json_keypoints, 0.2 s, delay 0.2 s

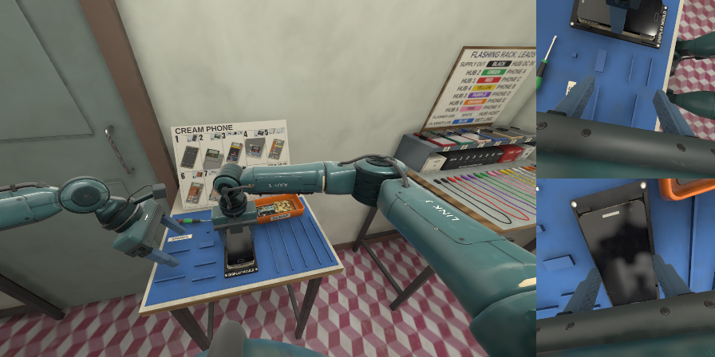R 450 12 34, 0 0 -100, 3 -100 0, 69. L 416 158 90, 1 -49 -87, -100 -3 0, 80. Base. Camera 116 -16 477, 80 -14 -58, -18 -98 0
{"right": {"points": [450.8, 11.3, 154.3, 448.9, 56.3, 34.5, 451.5, -33.0, 34.2]}, "left": {"points": [414.7, 217.3, 194.4, 366.4, 156.9, 89.9, 466.2, 159.5, 90.0]}, "base": [0.0, 0.0, 0.000]}

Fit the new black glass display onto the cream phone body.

{"right": {"points": [450.2, 14.0, 150.8, 449.5, 55.6, 30.2, 451.3, -31.4, 31.5]}, "left": {"points": [414.6, 217.2, 194.5, 366.2, 156.9, 90.0, 466.0, 159.4, 90.1]}}
